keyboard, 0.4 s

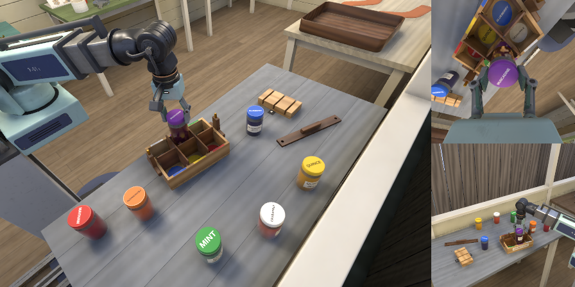R -143 463 505, 0 100 0, -99 0 14, 55. Base. Camera 621, -4 76 65, 100 6 0

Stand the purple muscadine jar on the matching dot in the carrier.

> a1 f43 x10
